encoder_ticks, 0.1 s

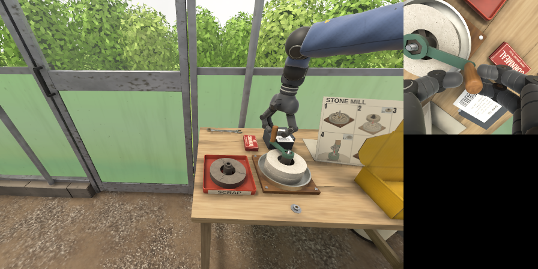R joints 129 34 -127 99 -71 31 111, 792 -238 945, -1 5 -100, 78 63 2, 19, tips 0 -23 159, 15 19 161, -15 18 161. Torso joints 493. Base. Head 7 32. Camera 145 6 1330, 84 10 -54, 12 -99 0
3517,2435,607,3172,1243,2400,3309,19,0,-23,159,15,19,161,-15,18,161,493,0,0,2048,2126,2417

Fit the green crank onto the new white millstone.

3537,2434,614,3169,1224,2416,3293,36,0,-32,159,15,30,160,-15,29,160,494,0,0,2048,2126,2417
